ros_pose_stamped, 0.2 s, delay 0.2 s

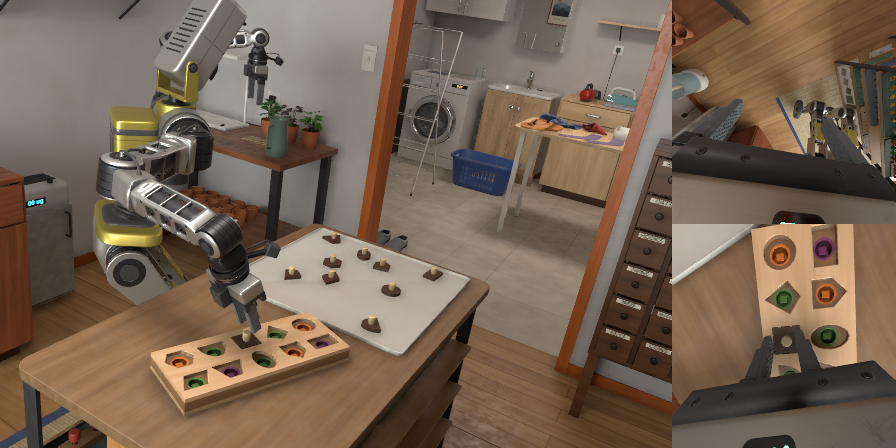R 86 -680 78, 35 14 -93, 38 -93 0, 30. L 377 437 289, 0 0 -100, 0 -100 0, 110. Base. Camera -205 -1641 690, 39 84 -36, 92 -37 13
right_pose: {position: {x: 0.0858, y: -0.6802, z: 0.0783}, orientation: {x: -0.963, y: -0.190, z: -0.189, w: 0.035}}
right_gripper: {position: 0.0303}
left_pose: {position: {x: 0.3773, y: 0.4373, z: 0.2885}, orientation: {x: -1.000, y: 0.000, z: 0.000, w: 0.000}}
left_gripper: {position: 0.1100}
base: {forward: 0.0000, left: 0.0000, turn_left: 0.000}

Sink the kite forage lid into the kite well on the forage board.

right_pose: {position: {x: 0.1214, y: -0.6225, z: 0.0878}, orientation: {x: -0.958, y: -0.214, z: -0.187, w: 0.040}}
left_pose: {position: {x: 0.3773, y: 0.4374, z: 0.2885}, orientation: {x: -1.000, y: 0.000, z: 0.000, w: 0.000}}
